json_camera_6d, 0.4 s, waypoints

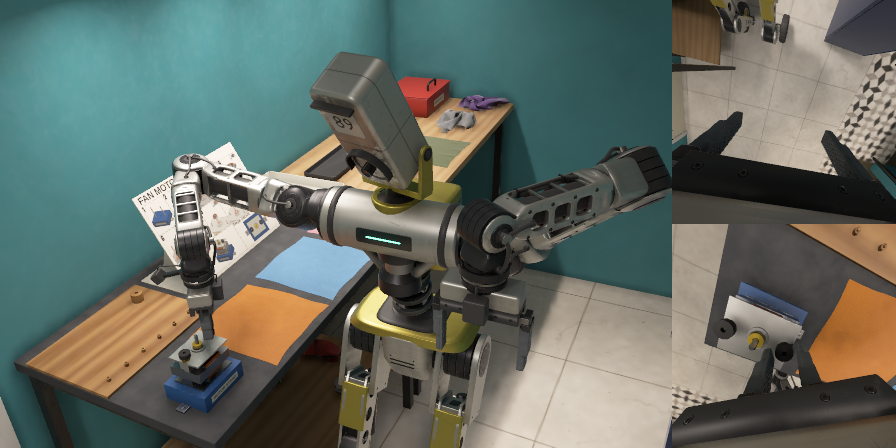R -273 223 1399, 6 88 47, -15 -46 88, 30. L 213 186 967, 6 88 47, 88 17 -44, 110. Base. Camera 970, -7 -88 -47
{"right": {"position": [-0.273, 0.223, 1.399], "rotation": [-0.987, 0.122, -0.103, -0.148, -0.460, 0.876], "gripper": 0.030}, "left": {"position": [0.213, 0.186, 0.967], "rotation": [0.464, -0.446, 0.766, 0.884, 0.169, -0.436], "gripper": 0.110}, "base": [0.000, 0.000, 0.000]}

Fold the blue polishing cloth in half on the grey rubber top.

{"right": {"position": [-0.274, 0.216, 1.396], "rotation": [-0.987, 0.123, -0.102, -0.147, -0.461, 0.875], "gripper": 0.030}, "left": {"position": [0.213, 0.186, 0.967], "rotation": [0.464, -0.446, 0.766, 0.884, 0.169, -0.436], "gripper": 0.110}, "base": [0.000, 0.000, 0.000]}
